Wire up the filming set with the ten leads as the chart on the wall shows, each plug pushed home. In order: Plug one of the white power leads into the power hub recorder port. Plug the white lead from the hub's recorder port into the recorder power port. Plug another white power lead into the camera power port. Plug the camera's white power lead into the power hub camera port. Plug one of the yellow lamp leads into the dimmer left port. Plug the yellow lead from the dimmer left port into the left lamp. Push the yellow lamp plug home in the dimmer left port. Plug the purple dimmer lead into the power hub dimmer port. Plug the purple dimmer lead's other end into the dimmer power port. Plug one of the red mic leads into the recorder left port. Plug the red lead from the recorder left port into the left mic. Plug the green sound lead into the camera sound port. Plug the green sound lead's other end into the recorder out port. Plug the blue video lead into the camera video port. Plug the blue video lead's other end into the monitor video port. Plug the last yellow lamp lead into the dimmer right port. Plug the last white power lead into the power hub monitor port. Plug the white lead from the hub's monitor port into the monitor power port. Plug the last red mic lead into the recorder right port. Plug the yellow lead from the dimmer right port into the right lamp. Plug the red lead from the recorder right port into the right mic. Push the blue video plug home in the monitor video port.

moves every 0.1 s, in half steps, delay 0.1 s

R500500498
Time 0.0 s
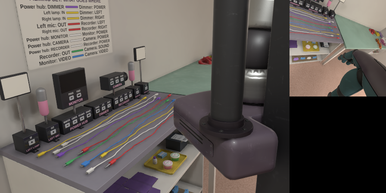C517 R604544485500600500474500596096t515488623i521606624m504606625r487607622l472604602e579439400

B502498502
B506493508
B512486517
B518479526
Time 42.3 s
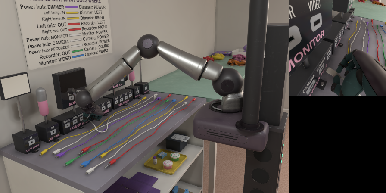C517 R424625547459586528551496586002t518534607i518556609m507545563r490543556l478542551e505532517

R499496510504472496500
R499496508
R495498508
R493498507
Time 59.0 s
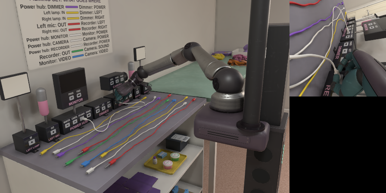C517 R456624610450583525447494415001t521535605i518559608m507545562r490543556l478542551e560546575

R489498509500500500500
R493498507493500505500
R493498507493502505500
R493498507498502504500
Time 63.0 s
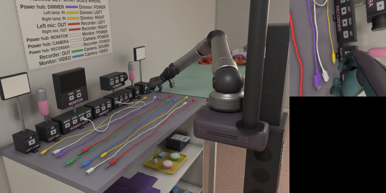C517 R512626655491582556401497490011t518529606i518566608m507544574r490540566l479540559e591536574

hold
hold
hold
R498510496
R498522496
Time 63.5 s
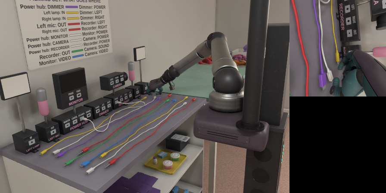C517 R512628655492582557401497490011t518529606i518566608m507544574r490540566l479540559e591537574

R498530498500500502500
R498530498t500505500i501495500
R500522498
R500516498i500494499
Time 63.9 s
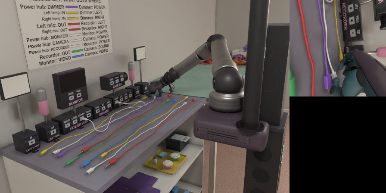C517 R511632655491582557401496490007t517531606i518563608m507544574r490540566l479540559e592541576

Ri500494500
Rt502498501i500497500
R500510498500500500500t503501499i501496498r500500499
Rt504507496i502492494m500500497r500500497l500500497
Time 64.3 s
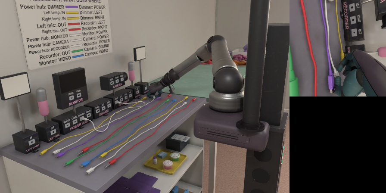C517 R511633655491582557401496490004t515533605i518559608m507544574r490540566l479540559e591541576

Rt504511495i502488493
Ri502489494m500500497r500500497
Rt505512495i503487493m500500497r500500497l501501498
Rm500500497l501501498
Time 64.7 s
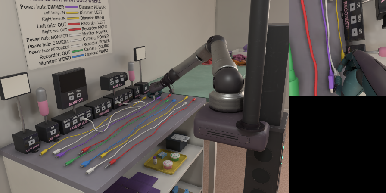C517 R511633655492582557401496490002t515534605i518559607m507544570r490540562l479540556e591541576

R500500496m500500497r500500497l501501498e498498500
R500482496m500500497r500501497l500500498e495482493
R501452494500496500500
R499412494500486500500i502487493m500500497r500501498l500500498
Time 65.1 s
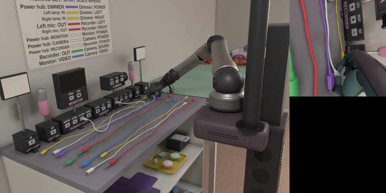C517 R511632655491582557401496490002t516534606i519558607m507544566r490540559l479541553e591540575

R495378487502476500500t502510494i501491496m500500497r500501498l500501498
R489362473500464500500t501506496i500496498
R478362454500458500500i500495498m500501498r500501499l500501499
R464370432500454500500t500508495i501493496
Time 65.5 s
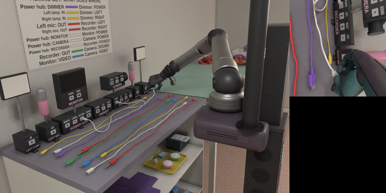C517 R510615653484582556403496478000t518537605i519555606m507544563r490541557l478541551e592529570

R454386411500452500500t500507498i501493497r499501499
R444404394498452500500t499498504i499501503m500499506r500500504l501498504
R454434409498462500500t500500504i500499503m499499512r500498510l501497508
R469462441t500501503
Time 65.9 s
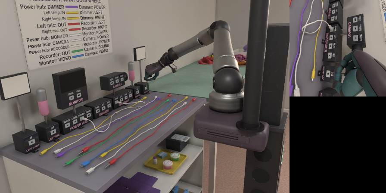C517 R502597640471582550411496454000t518539605i519552607m507544566r490541559l479540553e592521565

Rt500504501
Rt500504498i500495497m500500501r500500501
Rt500502498i500496498m500500497r500500497l500501498
Rl500500498
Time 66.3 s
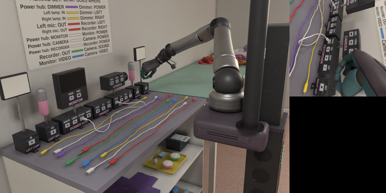C517 R499594635468582547415496448000t517541607i519552608m506543573r490540566l479539559e592520565

R505506507500502500500t500501499i500498499m500500498r500500498
R514518521500506500500t500496500i499505499m500500501r500500501l500500501
R524534538500516498500t500491500i498512499m500500502r500500502l500500502
R533548553502530498500t500489502i498513500m500500502
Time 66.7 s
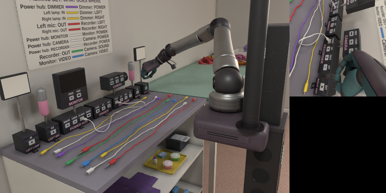C517 R500596637468582548414496449000t517538606i519554608m506544572r490540564l479539558e592521566

R538558562502542498500m500500502r500500502
R540562564502550496500t500497500
R540564564502552496500i500501500
R538566562502554496500
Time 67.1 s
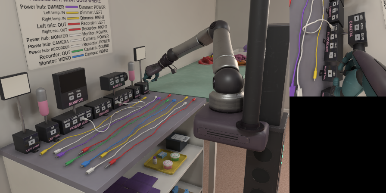C517 R507605647480582553405498469010t517529607i517565608m506543574r490540566l479539559e591524568

R535574558502552496500
R533586553502546496500
R528590545502536498500
R519588530
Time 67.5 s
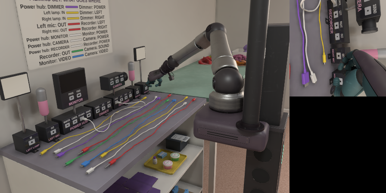C517 R513617656497582557400500495010t517529607i518565608m506543574r490540566l479539559e586528571

R511566515
R506540505
R502516500
hold
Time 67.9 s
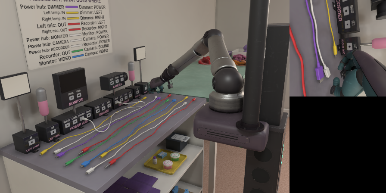C517 R515627659501582557400500502010t517529607i518565608m506543574r490540566l479539559e587534573

hold
hold
R500512498500502500500
R498524498
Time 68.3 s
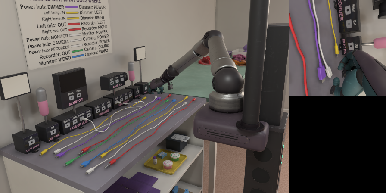C517 R515628659501582557400500502010t517529607i518565608m506543574r490540566l479539559e587535574

R498532498
R498530498t500505500i500495500
R500522498
R500514498i501495500
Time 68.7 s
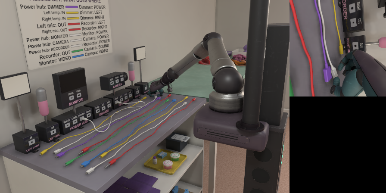C517 R514633659501582557400500503005t517533607i518562608m506543574r490540566l479539559e587538575

Ri501495500
R500504496t501499500i501495500
Rt501499498i501497498r500500499
R502506496t501506496i501494496m500500497r500500497l500500498
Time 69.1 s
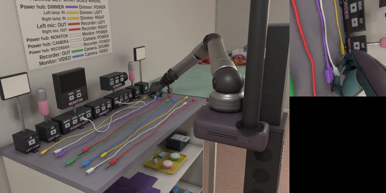C517 R514633659501582557400500503003t518532607i519558608m506543574r490540566l479539559e587539575

R502506496500500498500t502512493i502490493l501500497
Rm500500497r500500497
Rt502513494i502488495m500500497r500500497l501501497
Rm500500497r500500497
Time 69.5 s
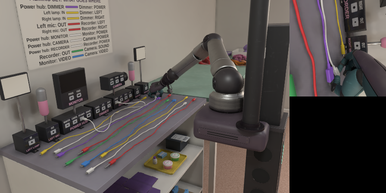C517 R514633659502582558400500503002t518534606i519558607m506544570r490540562l479539556e586539575

R502502498500502500500m500500497r500500497l500500498
R502498504500512500500i501488494m500500497r500500497l500500498
R499492514500522500500
R498490522500536498500m500500497r500501498l500501498
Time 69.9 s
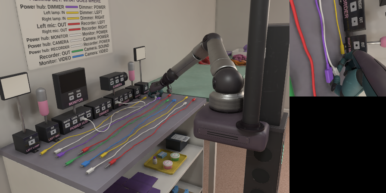C517 R514633660504582557400500507002t518534606i520557607m506544566r491540559l479540553e584537575

R498492526500544500500
R500496526500542500500t501510495i500492496m500501497r500501498
R500500526502536500500t501508496i500493496m500501499
R500500520t500503499i500498499m500500501r499500500
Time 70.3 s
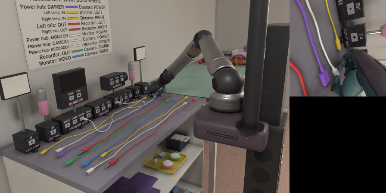C517 R515633664516582554404500528002t517534606i520557608m506544563r491541557l479541552e572534573

R499500512t500499500i500501500r500499501
Rt500496501i500503500
R502500500500502500500t500494501i500505500
Rt500494500i499508500m500499504r500500502l500500503
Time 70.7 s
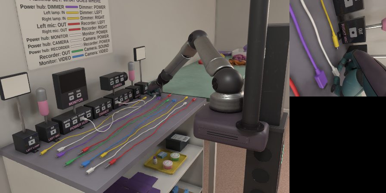C517 R514633666519582554406500533007t517530607i520560608m506544565r491540558l479541552e567534572

Rt500496499i499507500m500500506r500501505l500499503
Ri498506500m500500506r500500504l501498504
R500496498t500501499m500500505r500499503l500499504
R500490498t500502500i498502500r499500502l500500504
